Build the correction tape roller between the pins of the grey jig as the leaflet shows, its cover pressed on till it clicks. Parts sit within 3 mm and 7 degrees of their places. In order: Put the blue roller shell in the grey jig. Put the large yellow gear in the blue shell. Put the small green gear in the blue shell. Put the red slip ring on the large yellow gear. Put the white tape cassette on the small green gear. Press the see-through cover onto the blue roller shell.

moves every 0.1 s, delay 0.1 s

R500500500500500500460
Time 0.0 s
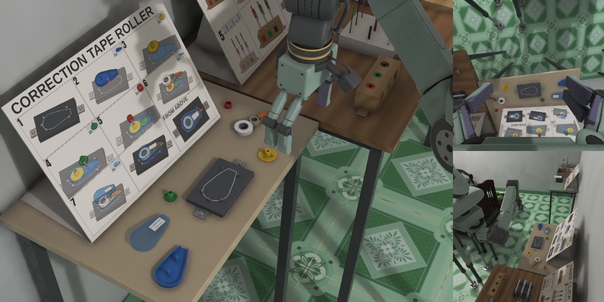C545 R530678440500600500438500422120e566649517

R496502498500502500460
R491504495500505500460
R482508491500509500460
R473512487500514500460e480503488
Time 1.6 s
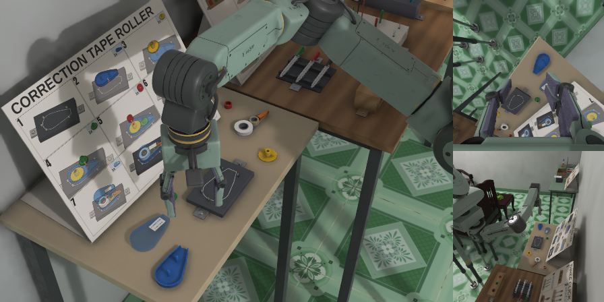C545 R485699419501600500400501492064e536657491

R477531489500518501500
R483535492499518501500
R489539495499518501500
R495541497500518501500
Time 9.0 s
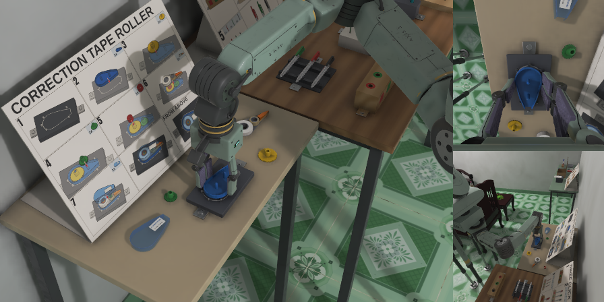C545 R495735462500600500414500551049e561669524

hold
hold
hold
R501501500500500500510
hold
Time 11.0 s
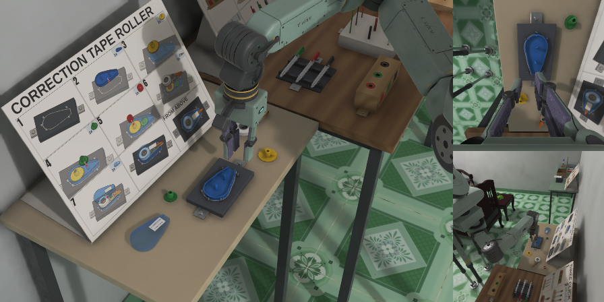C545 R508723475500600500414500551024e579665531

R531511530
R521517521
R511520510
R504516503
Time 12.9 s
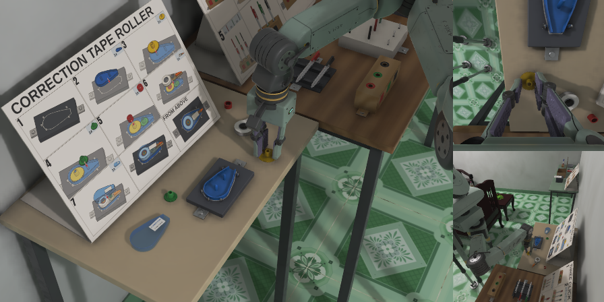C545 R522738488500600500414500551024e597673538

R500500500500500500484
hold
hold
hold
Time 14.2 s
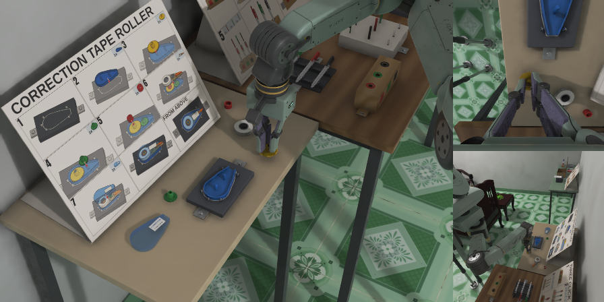C545 R521731487500600500414500551009e596671537

R470480469
R464491463
R463498462
R465503464
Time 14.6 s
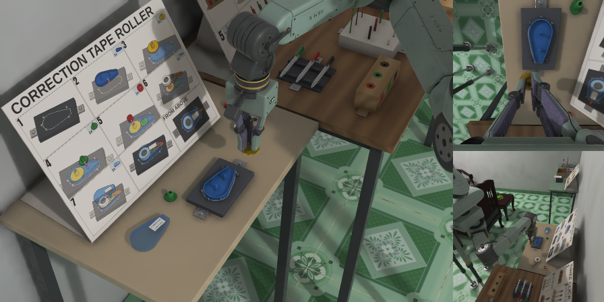C545 R508722474501600500414501551009e575664529

R467507466
R476513475
R486517485
R494516494
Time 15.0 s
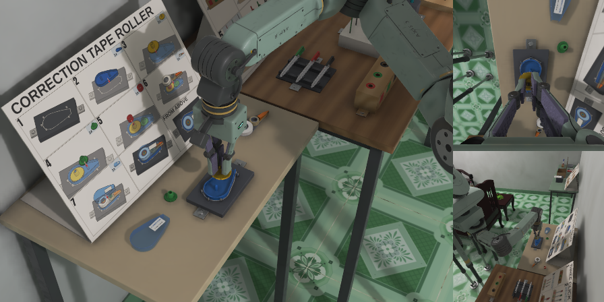C545 R496725462501600500414501551009e563664523

R498511498
R500505500
hold
hold
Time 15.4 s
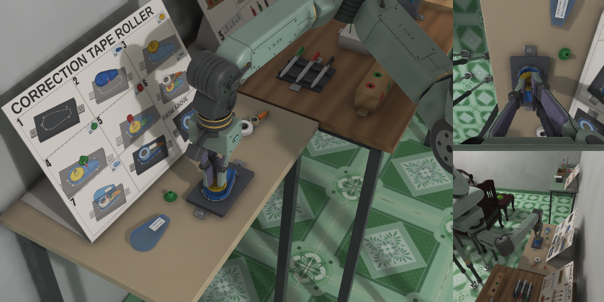C545 R495729461500600500414500551009e560666522

hold
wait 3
R500503501
R500506501
R500508501
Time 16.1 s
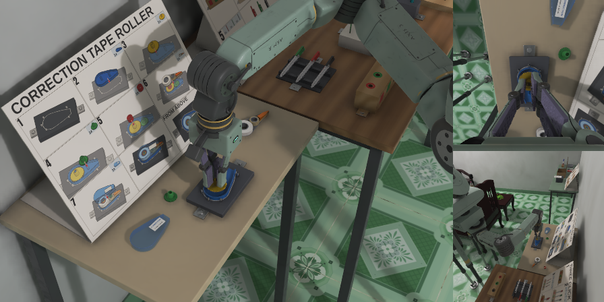C545 R495731461500600500414500551009e561667523

R500509500
R500508500
R500507500
hold
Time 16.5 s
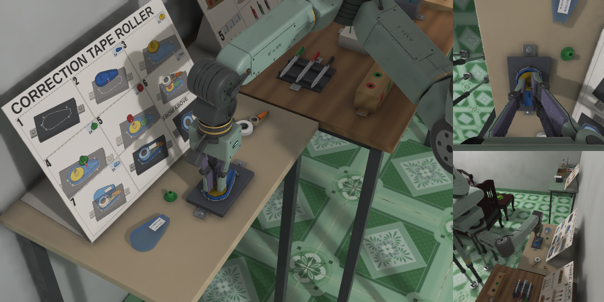C545 R494734461500600500414500551009e560668523

hold
hold
R500500500500500500507
hold
hold
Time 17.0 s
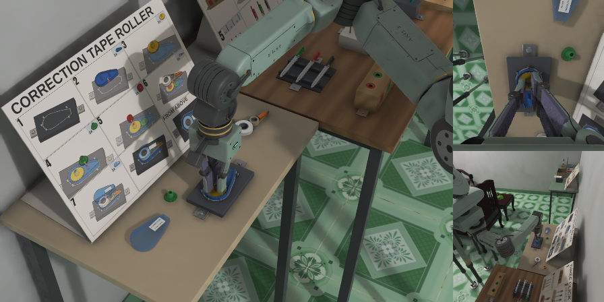C545 R494734461500600500414500551011e560668523

hold
hold
hold
R500492500
R497483499500501500507
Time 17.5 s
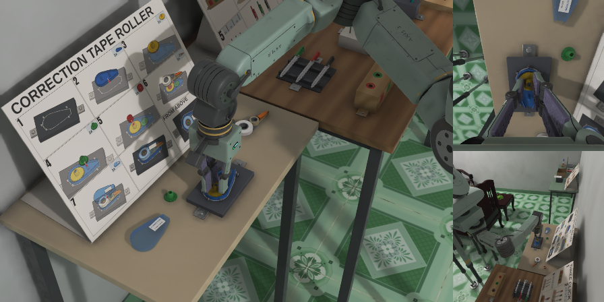C545 R495734461500600500414500551017e560668523

R485475498500506500500
R470474496500511500500
R457484494500514500500
R452499494500514500500
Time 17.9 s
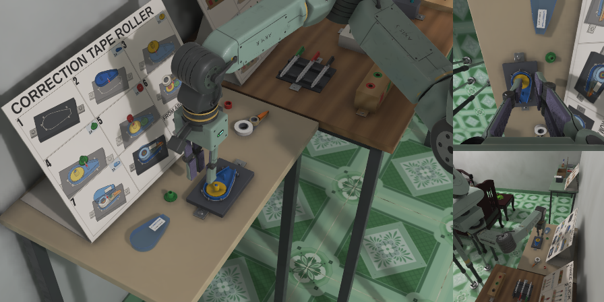C545 R486724460500600500420500560024e557664519

R461515496500512500500
R476523497501508501500
R491520499501504501500
R497513500
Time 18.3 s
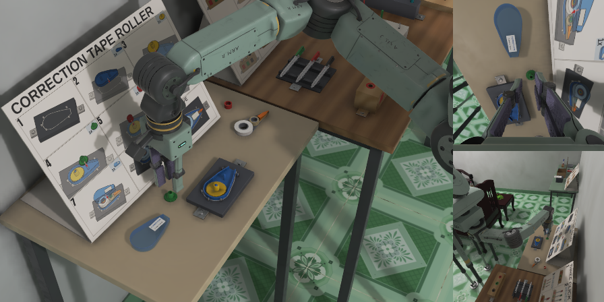C545 R472730458501600500429500571024e546667511

hold
R500502500
hold
hold
hold
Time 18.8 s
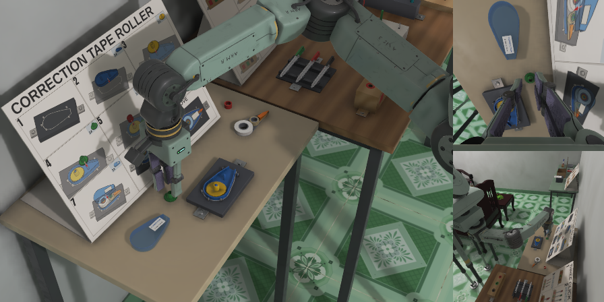C545 R472732458500600500430500571024e545669511

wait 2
R500507501
R499513502
R499514502
R500510501
R500506501
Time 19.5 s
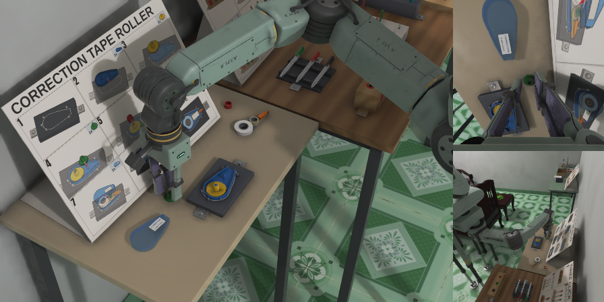C545 R472736459500600500430500571024e545671511

hold
R500500500
R500500499500500500485
R500500500
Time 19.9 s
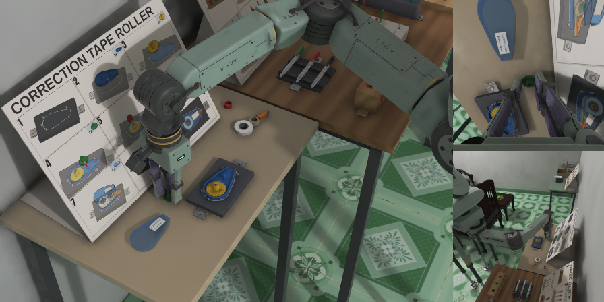C545 R472738459500600500430500571024e545671512

R500500500
hold
hold
hold
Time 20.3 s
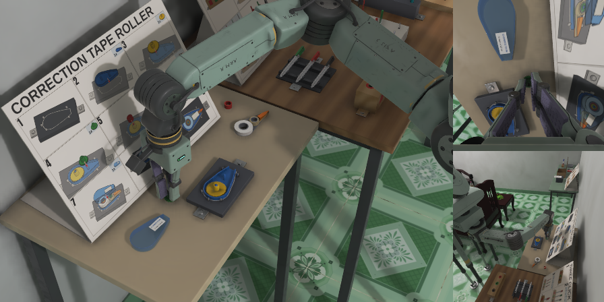C545 R472738459500600500430500571009e545671512

hold
R500500500500500500497
hold
hold
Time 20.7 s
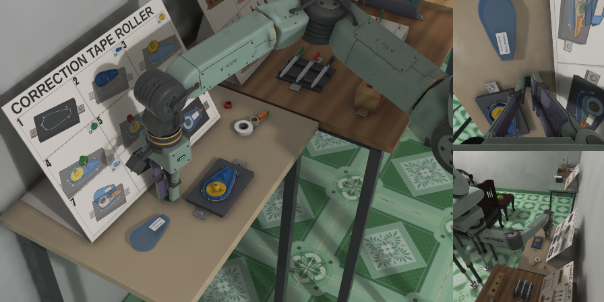C545 R472738459500600500430500571009e545671512

hold
hold
R500493500
R501484501
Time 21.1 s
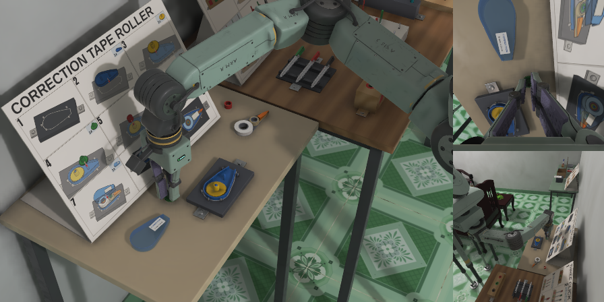C545 R472738459500600500430500571008e545671512

R506471502500497500500
R514464505500493500500
R529469510500490500500
R542481514500489500500
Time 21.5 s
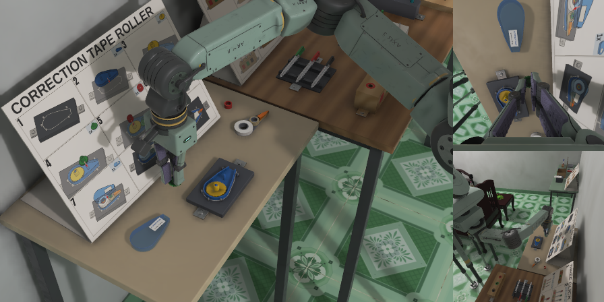C545 R476725460500600500425500566008e548666512

R548495516499489500500
R546504515500489499500
R534513511500492499500
R521518506500495499500
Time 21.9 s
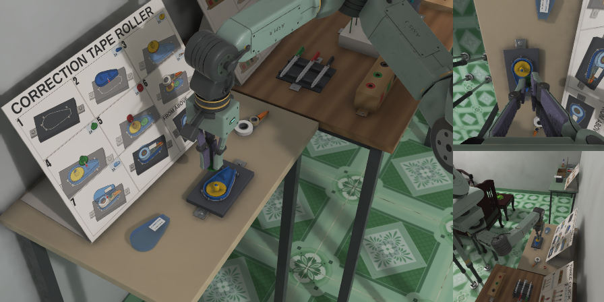C545 R496725467499600500415499553008e566664525

R510516503500497499500
R504511501
hold
R500502500
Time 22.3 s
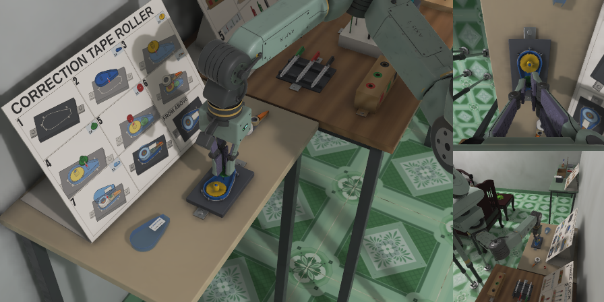C545 R499729468500600500414500551008e568666526

hold
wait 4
R499503500
R499507500
R499509500
